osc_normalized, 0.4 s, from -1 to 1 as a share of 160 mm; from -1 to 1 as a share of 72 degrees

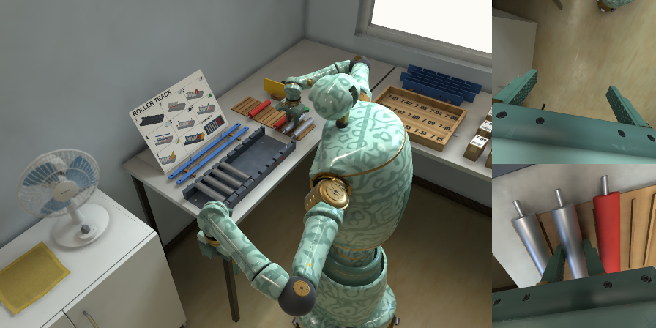R 384 -439 830, 0 -1 -100, 94 -34 1, 29. L 362 443 967, 1 -1 -100, -97 25 -1, 110. Base. Camera 5 1026 1998, 29 -67 -69, -93 -35 -5

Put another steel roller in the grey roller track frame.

[0.081, 0.219, 0.345, 0.005, -0.003, -0.125, 1.00, 0.000, 0.000, 0.000, 0.000, 0.000, 0.000, -1.00, 0.000, 0.000, 0.000]
